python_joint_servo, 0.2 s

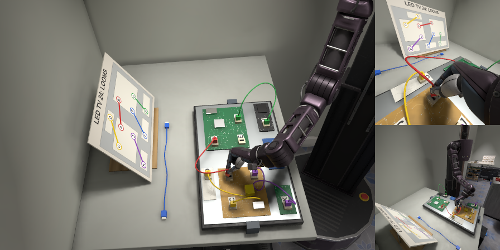R joints 21 -2 7 65 129 79 -53, 507 -314 103, 42 -24 -87, -44 -90 4, 0, tips 13 33 105, 14 42 105, 6 38 53, -8 36 48, -18 35 43. Torso joints 883. Base. Camera 1019 -71 1040, -50 -38 -78, -55 83 -6
arm.servo_j([0.371, -0.028, 0.117, 1.131, 2.243, 1.383, -0.928])
arm.gripper.move(0.000)
arm.move_thumb(0.013, 0.033, 0.105)
arm.move_index(0.014, 0.042, 0.105)
arm.move_middle(0.006, 0.038, 0.053)
arm.move_ring(-0.008, 0.036, 0.048)
arm.move_little(-0.018, 0.035, 0.043)
torso.move(0.883)
base.move(0.000, 0.000, 0.000)

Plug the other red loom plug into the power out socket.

arm.servo_j([0.369, -0.029, 0.129, 1.132, 2.265, 1.368, -0.930])
arm.move_thumb(0.013, 0.045, 0.101)
arm.move_index(0.016, 0.031, 0.101)
arm.move_ring(-0.008, 0.036, 0.047)
arm.move_little(-0.018, 0.035, 0.044)
